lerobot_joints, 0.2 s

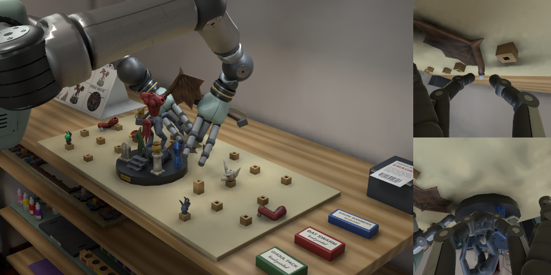R joints 104 7 -135 65 -46 59 -75, 569 -46 75, -39 30 -87, -60 -80 0, 0, tips 0 -9 145, 23 90 138, 0 5 146, -23 93 137. L joints 76 43 -95 91 -31 -4 4, 672 80 49, 43 -57 -70, 66 73 -18, 23, tips 0 21 145, 23 -101 131, 0 -19 147, -23 -103 129. Torso joints 711. Base. Camera -264 -1044 638, 61 69 -39, 75 -66 0
{"right_j1.pos": 104.2, "right_j2.pos": 7.4, "right_j3.pos": -134.9, "right_j4.pos": 64.8, "right_j5.pos": -46.4, "right_j6.pos": 58.9, "right_j7.pos": -75.4, "right_grip.pos": 0, "right_thumb_x.pos": 0.0, "right_thumb_y.pos": -9.3, "right_thumb_z.pos": 144.6, "right_index_x.pos": 23.0, "right_index_y.pos": 90.3, "right_index_z.pos": 138.3, "right_middle_x.pos": 0.0, "right_middle_y.pos": 5.3, "right_middle_z.pos": 146.0, "right_ring_x.pos": -23.0, "right_ring_y.pos": 93.2, "right_ring_z.pos": 137.1, "left_j1.pos": 76.5, "left_j2.pos": 42.5, "left_j3.pos": -94.6, "left_j4.pos": 91.1, "left_j5.pos": -30.9, "left_j6.pos": -3.9, "left_j7.pos": 4.2, "left_grip.pos": 18, "left_thumb_x.pos": 0.0, "left_thumb_y.pos": 20.8, "left_thumb_z.pos": 144.8, "left_index_x.pos": 23.0, "left_index_y.pos": -100.6, "left_index_z.pos": 131.0, "left_middle_x.pos": 0.0, "left_middle_y.pos": -19.4, "left_middle_z.pos": 147.1, "left_ring_x.pos": -23.0, "left_ring_y.pos": -102.9, "left_ring_z.pos": 128.9, "t1.pos": 711.4, "forward.pos": 0.0, "left.pos": 0.0, "turn_left.pos": 0.0}

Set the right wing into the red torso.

{"right_j1.pos": 104.2, "right_j2.pos": 7.4, "right_j3.pos": -134.9, "right_j4.pos": 64.9, "right_j5.pos": -46.4, "right_j6.pos": 58.9, "right_j7.pos": -75.3, "right_grip.pos": 0, "right_thumb_x.pos": 0.0, "right_thumb_y.pos": -7.0, "right_thumb_z.pos": 143.7, "right_index_x.pos": 23.0, "right_index_y.pos": 90.1, "right_index_z.pos": 138.3, "right_middle_x.pos": 0.0, "right_middle_y.pos": 1.9, "right_middle_z.pos": 144.5, "right_ring_x.pos": -23.0, "right_ring_y.pos": 95.6, "right_ring_z.pos": 135.2, "left_j1.pos": 75.4, "left_j2.pos": 40.8, "left_j3.pos": -94.9, "left_j4.pos": 89.2, "left_j5.pos": -29.5, "left_j6.pos": -4.5, "left_j7.pos": 3.1, "left_grip.pos": 18, "left_thumb_x.pos": 0.0, "left_thumb_y.pos": 20.7, "left_thumb_z.pos": 144.9, "left_index_x.pos": 23.0, "left_index_y.pos": -103.0, "left_index_z.pos": 128.7, "left_middle_x.pos": 0.0, "left_middle_y.pos": -19.8, "left_middle_z.pos": 147.1, "left_ring_x.pos": -23.0, "left_ring_y.pos": -102.2, "left_ring_z.pos": 129.3, "t1.pos": 711.4, "forward.pos": 0.1, "left.pos": 0.1, "turn_left.pos": 0.0}
